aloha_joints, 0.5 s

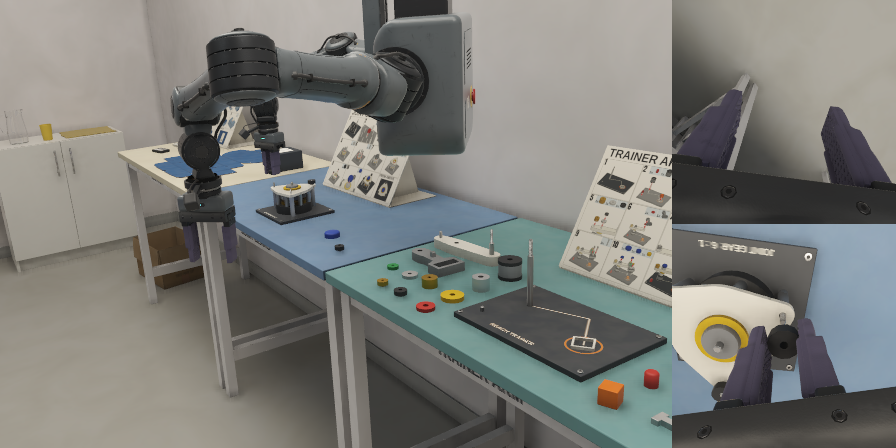R joints 100 47 -125 54 -71 21 -144, 568 -527 136, 0 0 -100, 88 -47 0, 24. L joints 121 65 -129 125 -74 4 56, 380 340 172, 0 0 -100, 100 -1 0, 67. Torso joints 474. Base. Camera -188 1470 601, 26 -92 -30, -97 -25 -7
[2.106, 1.134, -2.251, 2.179, -1.293, 0.074, 0.973, 0.71, 1.743, 0.818, -2.178, 0.939, -1.241, 0.373, -2.507, 0.26, 0.474, 0.000, 0.000, 0.000]

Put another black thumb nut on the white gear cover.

[2.106, 1.134, -2.251, 2.178, -1.292, 0.074, 0.973, 0.71, 1.705, 0.810, -2.173, 0.926, -1.208, 0.370, -2.498, 0.00, 0.474, 0.000, 0.000, 0.000]
